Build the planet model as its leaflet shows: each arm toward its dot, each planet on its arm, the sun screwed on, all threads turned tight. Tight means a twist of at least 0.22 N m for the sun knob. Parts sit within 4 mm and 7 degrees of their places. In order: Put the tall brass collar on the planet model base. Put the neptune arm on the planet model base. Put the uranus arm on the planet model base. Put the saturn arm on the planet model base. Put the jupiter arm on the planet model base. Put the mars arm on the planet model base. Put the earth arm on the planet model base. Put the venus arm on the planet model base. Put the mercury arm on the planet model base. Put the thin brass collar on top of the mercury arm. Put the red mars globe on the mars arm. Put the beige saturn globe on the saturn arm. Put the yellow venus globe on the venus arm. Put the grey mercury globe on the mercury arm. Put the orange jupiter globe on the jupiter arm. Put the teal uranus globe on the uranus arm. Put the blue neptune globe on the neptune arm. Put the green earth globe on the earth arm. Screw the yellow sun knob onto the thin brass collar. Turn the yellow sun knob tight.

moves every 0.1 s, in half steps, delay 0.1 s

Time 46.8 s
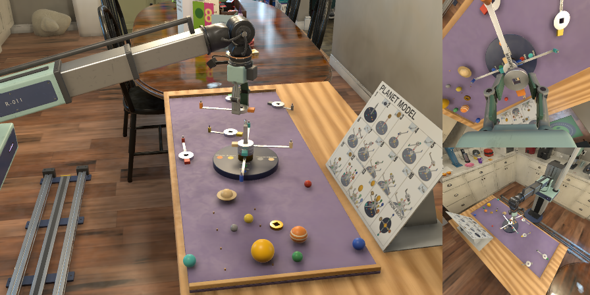C528 R511659612500600500542500591046e486607608

hold
hold
hold
hold
R500514500500498500500
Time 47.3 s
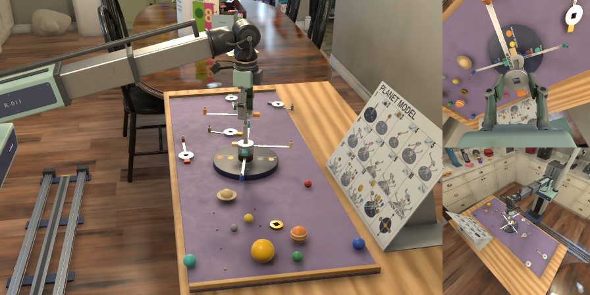C528 R514660606500600500536500593046e490608602

R500526500
R500536500
R500538500
R500536500
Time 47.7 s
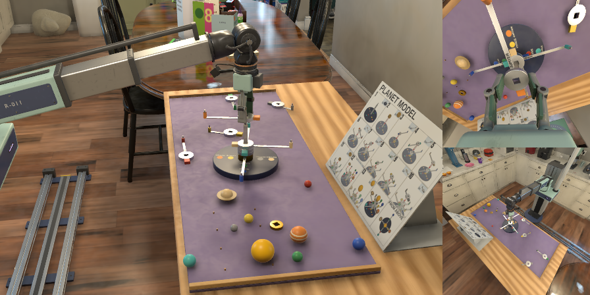C528 R514663606500600500536500593046e490611602

R500534500
R500542500
R500552500
R500560500
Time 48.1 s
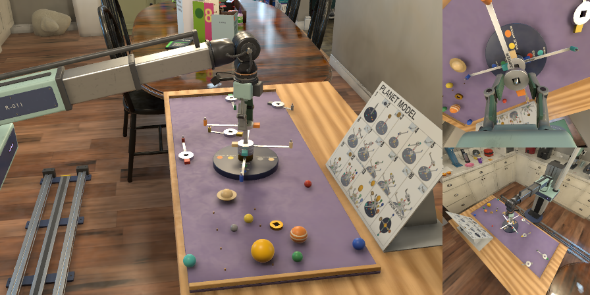C528 R514670606500600500536500593046e490616602

R500560500
R500552500
R500540500
R500522500
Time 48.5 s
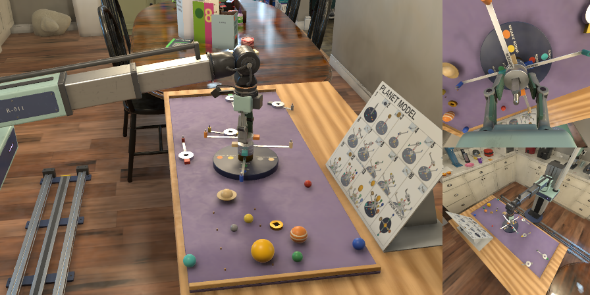C528 R514680606500600500536500593046e489625602

hold
hold
hold
R500502500500500500515
hold
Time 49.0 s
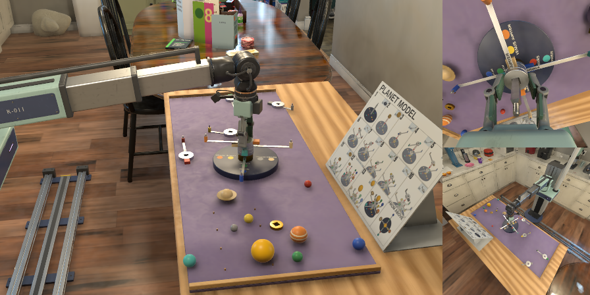C528 R514682606500600500536500593046e489628602

hold
hold
hold
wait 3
R497468501500502500500
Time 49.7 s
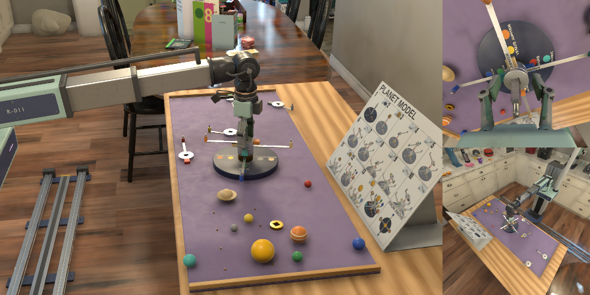C528 R514683606500600500536500593062e489628602

R493442501500504500500
R475432505500516500500
R454446510500530500500
R438468515500540500500
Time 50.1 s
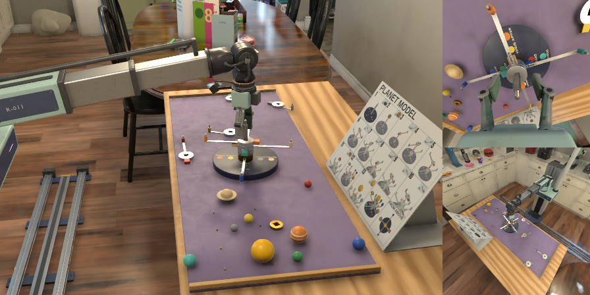C528 R512674607500600500540500592062e488622602

R431482516500546500500
R430492518500546500500
R428496517500548500500
R428498517500546500500
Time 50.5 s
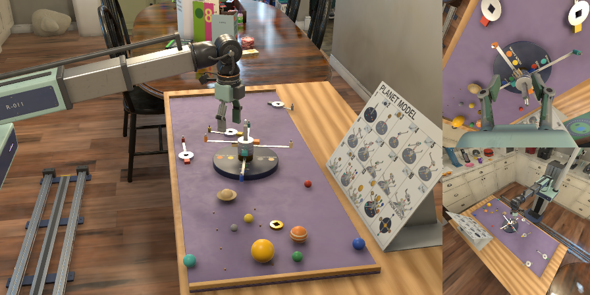C528 R500671609501600500562500578062e477618604

R429500515500548500500
R431514516502546501500
R430530518502546501500
R430550518501546503500
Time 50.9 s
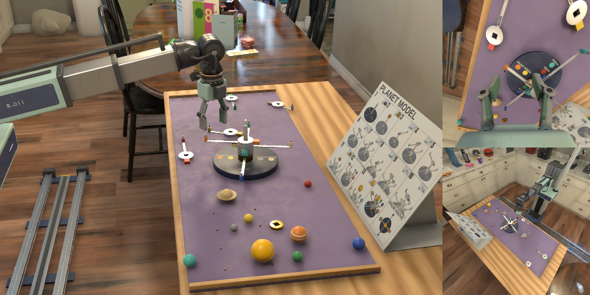C528 R489672612501600500581499558062e466618606

R428562517499548502500
R428568517500548500500
R431568516500546500500
R436562514500542500500
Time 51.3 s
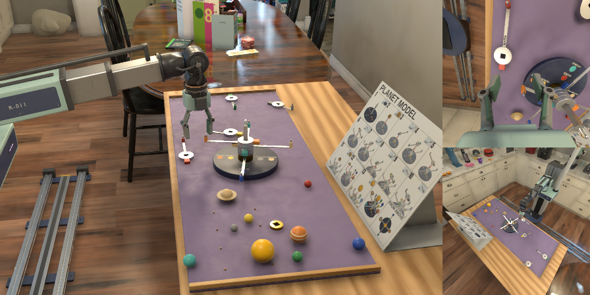C528 R477682615500600500594500534062e454627608

R446552513500536500500
R464534509
hold
hold
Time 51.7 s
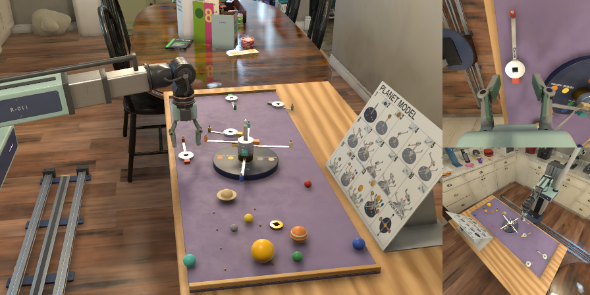C528 R468690617500600500599500515062e445635610

hold
hold
R497530501
R497554501500500500492
R497562501
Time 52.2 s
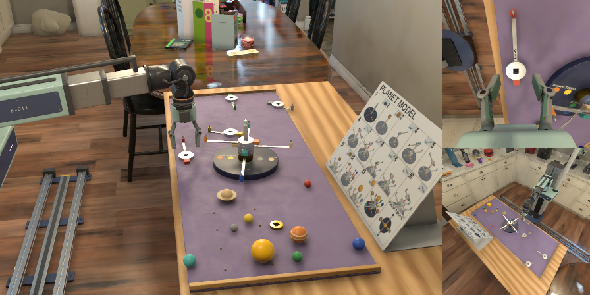C528 R468693617500600500599500515062e444636610

R500548500
R500528500
hold
hold
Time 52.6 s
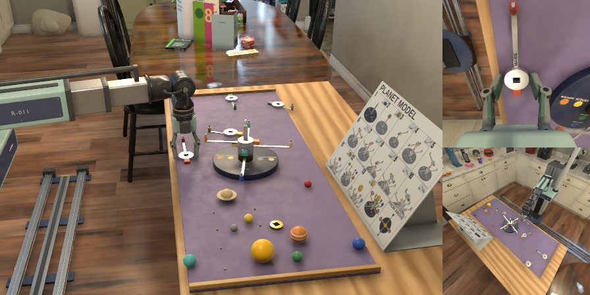C528 R468700618500600500599500515054e444643610

R500500500500500500494
hold
hold
hold
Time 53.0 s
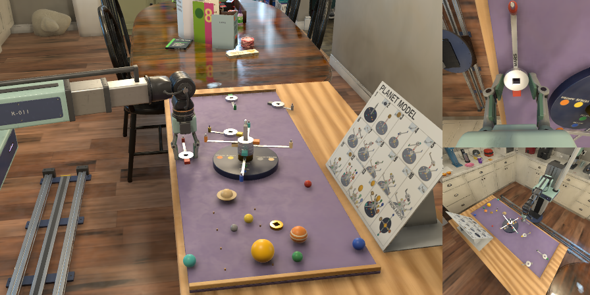C528 R468701618500600500599500515048e444644610

R500500500500500500490
R500500500500500500490
R500500500500500500490
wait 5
R502470501
